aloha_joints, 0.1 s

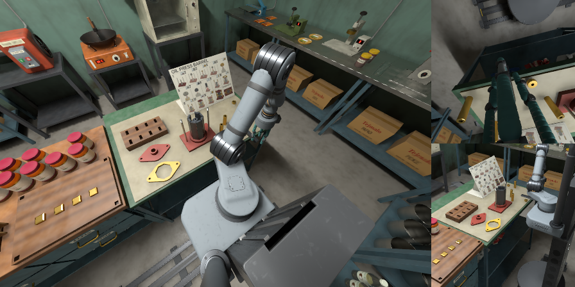R joints 23 53 30 123 -9 31 68, 275 -363 46, -1 0 -100, -49 87 0, 49. Torso joints 725. Base. Camera -1 129 747, 46 -31 -83, -56 -83 0
[0.403, 0.925, 0.521, 2.155, -0.164, 0.538, 1.193, 0.38, 0.725, 0.000, 0.000, 0.000]

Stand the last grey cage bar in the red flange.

[0.401, 0.929, 0.529, 2.160, -0.154, 0.521, 1.188, 0.38, 0.725, 0.000, 0.000, 0.000]
